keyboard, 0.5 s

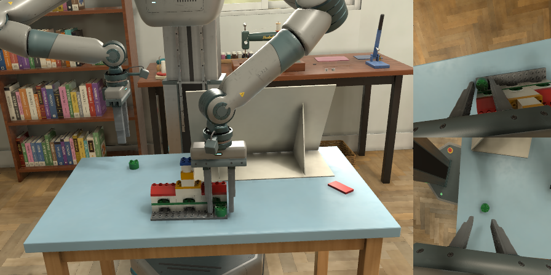R -282 450 1223, 0 100 0, -3 0 -100, 46. L 10 529 904, 0 100 0, -100 0 4, 40. Base. Camera 557, -2 36 93, 100 5 0

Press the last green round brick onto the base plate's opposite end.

R> d19 f47 s5 q2 L> d1 r17 x1
